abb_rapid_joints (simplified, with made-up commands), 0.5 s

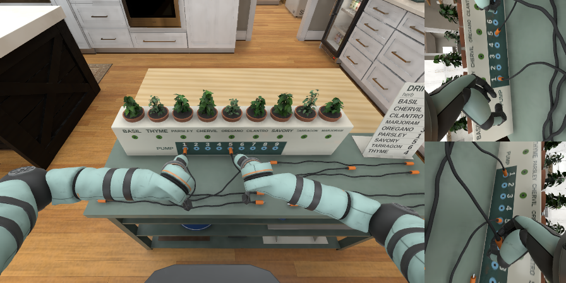R joints 40 37 -59 109 27 -89 48, 488 -129 849, 39 -47 -79, 76 65 -1, 0, tips 15 33 90, 16 41 91, 6 38 52. L joints 55 40 -75 120 49 -124 89, 444 133 897, 29 57 -77, -89 45 0, 8, tips 14 -25 90, 15 -54 91, 5 -37 62. Torso joints 286. Base. Head 0 45. Camera 117 0 1411, 65 0 -76, 0 -100 0
T_ROB_R: MoveAbsJ [39.7,36.8,-59.4,109.2,26.7,-89.3,48.0], v10, fine, tool0;
T_ROB_R: g_MoveTo 0.0;
T_ROB_R: Set_thumb [14.8,33.0,90.1];
T_ROB_R: Set_index [16.4,40.6,90.9];
T_ROB_R: Set_middle [5.7,38.0,52.2];
T_ROB_L: MoveAbsJ [55.4,39.6,-75.2,120.0,49.2,-123.6,88.6], v10, fine, tool0;
T_ROB_L: g_MoveTo 7.9;
T_ROB_L: Set_thumb [14.4,-24.9,90.0];
T_ROB_L: Set_index [15.0,-53.8,91.4];
T_ROB_L: Set_middle [5.4,-36.8,61.9];
Set_torso [286.5];
Set_base [0.0,0.0,0.0];
Set_head [0.0,44.6];

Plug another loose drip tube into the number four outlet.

T_ROB_R: MoveAbsJ [32.8,31.5,-54.2,106.7,23.8,-107.1,62.7], v100, fine, tool0;
T_ROB_R: Set_thumb [17.9,50.5,78.5];
T_ROB_R: Set_index [20.5,25.4,78.3];
T_ROB_R: Set_middle [5.7,37.9,52.6];
T_ROB_L: MoveAbsJ [55.4,39.6,-75.1,120.0,49.3,-123.7,88.6], v10, fine, tool0;
T_ROB_L: Set_thumb [14.3,-24.8,90.0];
T_ROB_L: Set_index [15.0,-53.0,91.4];
T_ROB_L: Set_middle [5.4,-36.9,61.9];
